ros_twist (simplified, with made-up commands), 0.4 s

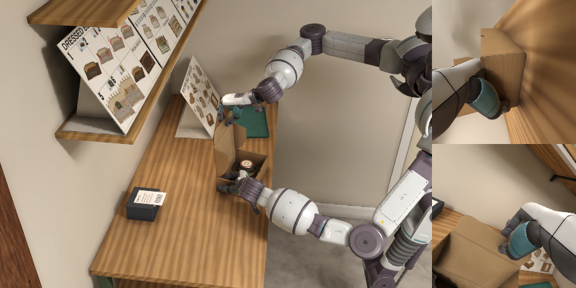R 756 -172 1111, 29 -12 -95, 90 -31 31, 0, tips 21 48 153, 31 66 154, 5 66 155. L 754 -34 880, 77 -36 -52, 40 92 -4, 3, tips 21 -42 153, 29 -65 154, 6 -66 155. Base. Camera 699 1495 2149, 5 -82 -57, -100 -5 0

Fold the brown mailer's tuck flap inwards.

right_twist: {linear: {x: -0.026, y: 0.009, z: -0.006}, angular: {x: -0.23, y: -0.65, z: 0.01}}
right_gripper: {position: 0.000}
right_thumb: {thumb_x: 0.000, thumb_y: 0.000, thumb_z: 0.000}
right_index: {index_x: 0.000, index_y: 0.000, index_z: 0.000}
right_middle: {middle_x: 0.000, middle_y: 0.000, middle_z: 0.000}
left_twist: {linear: {x: 0.000, y: 0.000, z: 0.000}, angular: {x: 0.00, y: 0.00, z: 0.00}}
left_gripper: {position: 0.000}
left_thumb: {thumb_x: 0.000, thumb_y: 0.000, thumb_z: 0.000}
left_index: {index_x: 0.000, index_y: 0.000, index_z: 0.000}
left_middle: {middle_x: 0.000, middle_y: 0.000, middle_z: 0.000}
cmd_vel: {linear: {x: 0.000, y: 0.000}, angular: {z: 0.000}}
